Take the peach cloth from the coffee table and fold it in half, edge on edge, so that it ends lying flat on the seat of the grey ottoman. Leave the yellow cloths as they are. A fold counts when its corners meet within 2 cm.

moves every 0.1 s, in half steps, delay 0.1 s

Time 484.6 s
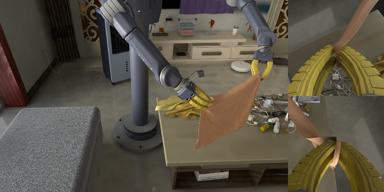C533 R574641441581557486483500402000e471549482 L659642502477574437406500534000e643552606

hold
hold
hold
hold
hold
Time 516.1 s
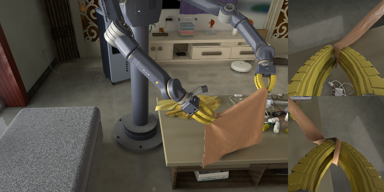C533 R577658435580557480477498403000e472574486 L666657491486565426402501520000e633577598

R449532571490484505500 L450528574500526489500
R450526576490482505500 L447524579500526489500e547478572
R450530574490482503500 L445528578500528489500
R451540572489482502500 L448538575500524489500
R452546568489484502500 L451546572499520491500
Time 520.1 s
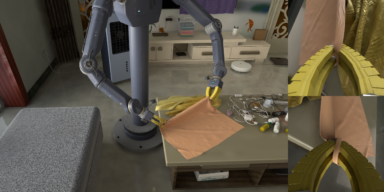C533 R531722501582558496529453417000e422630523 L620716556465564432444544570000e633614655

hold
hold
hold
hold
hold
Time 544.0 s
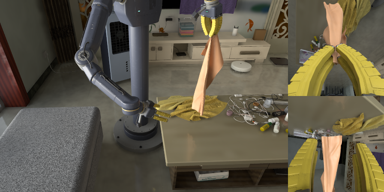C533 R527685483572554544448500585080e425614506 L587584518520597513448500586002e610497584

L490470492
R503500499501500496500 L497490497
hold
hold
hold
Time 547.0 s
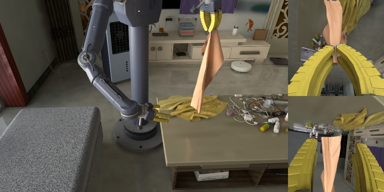C533 R527686482575547546448500585080e428618508 L586578516522597513448500586002e606493583

hold
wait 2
R514494514503508492475e490520522 L502494501500512500500
R527488525507516486500e481538540 L504488501500526500500
R529486532508518484500e480538544 L503484503500532500500
R532484528508518484500 L504484501500532500500
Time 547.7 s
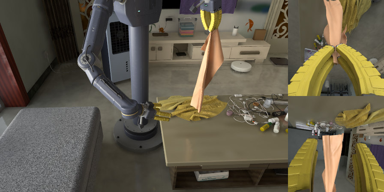C533 R530685485580542543453500588079e426622513 L586577516523597511457500590002e606492584

R534484529509518482500e490538545 L504484501500530500500
R536484530509518482500e498546554 L504486501500530500500
R539488529506516483500 L504486501500530500500
R546488527503516484500 L502484501502530501500
R548490528503516484500 L504484501500530500500
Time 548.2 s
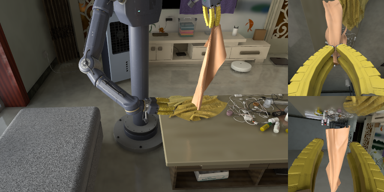C533 R540681493591526532467500594056e424632525 L587573517526597504485500599002e608488588

R548492528503516484500 L504486501500530500500
R549490528503516484500 L504486501500530500500
R546490525505514487500 L502486501500526500500
R528494516503508492500 L502490501500516500500
hold
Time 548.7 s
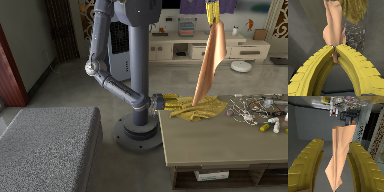C533 R553678501597512519481500598056e429641537 L588569517526597497512500599002e610486592

hold
hold
hold
hold
hold
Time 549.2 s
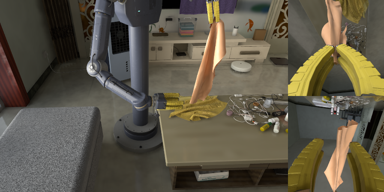C533 R554677501598511518482500598056e430642538 L588569517525597496515500599002e610485593

hold
hold
hold
hold
hold
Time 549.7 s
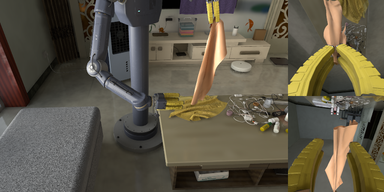C533 R554678501598511518482500598056e430642538 L588569517525597496515500599002e610485593

hold
hold
hold
hold
hold
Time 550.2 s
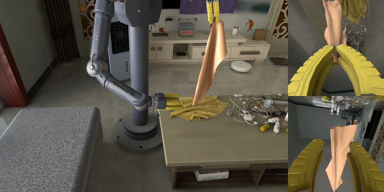C533 R554678501598511518482500598056e430642538 L588569517525597496515500599002e610485593

hold
hold
hold
hold
hold
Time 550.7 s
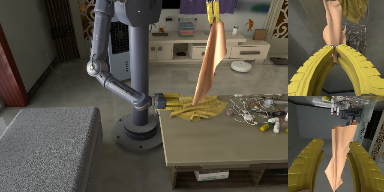C533 R554678501598511518482500598056e430642538 L588569517525597496515500599002e610485593

hold
hold
hold
hold
hold
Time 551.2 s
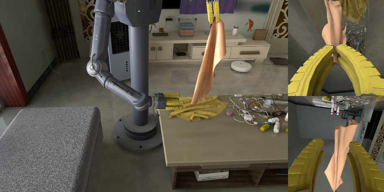C533 R554678501598511518482500598056e430642538 L588569517525597496515500599002e610485593

hold
hold
hold
hold
hold
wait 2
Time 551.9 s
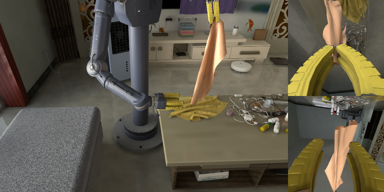C533 R554678501598511518482500598056e430642538 L588569517525597496515500599002e610485593

hold
hold
hold
hold
hold
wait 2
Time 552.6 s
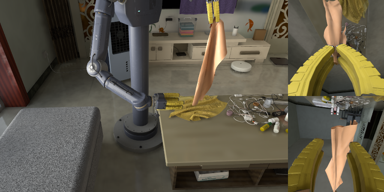C533 R554678501598511518482500598056e430642538 L588569517525597496515500599002e610485593

R534498495501488498488
R567498492501474496500
R577496493501474496500e611486461
R563496501500480500500e592488475
R550498509499488502500e560492487
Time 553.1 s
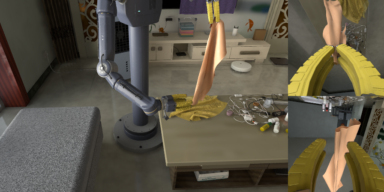C533 R566677501594508533467500594045e446640532 L588569517526597496515500599002e610485593

R542500513e537496498
R536500517500500500500e526502505
R536498519 L499500502
R534500517
R533500516
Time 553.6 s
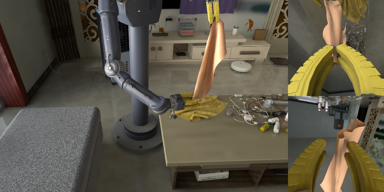C533 R577677505593508536464500593045e458640532 L588569517526597496515500599002e610485593

R520500509
hold
R499500502
hold
hold
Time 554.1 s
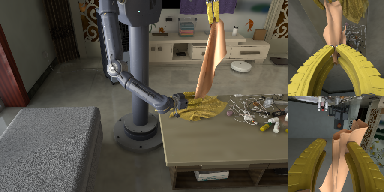C533 R581677507593509536464500593045e461640533 L588569517526597496515500599002e610485593

hold
hold
hold
hold
hold
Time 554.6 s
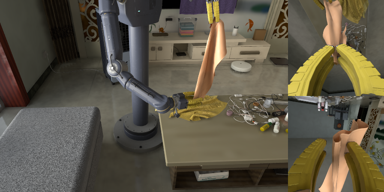C533 R581677507593509536464500593045e461640533 L588569517525597496515500599002e610485593

hold
R500500500500500500460
R500500500500500500460
R500500500500500500460
hold
R500500500500500500463
hold
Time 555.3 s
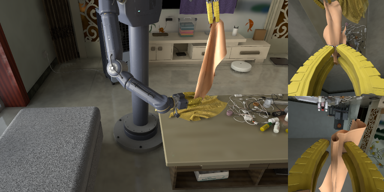C533 R581677507593509536464500593025e461640533 L588569517525597496515500599002e610485593

hold
hold
hold
hold
hold
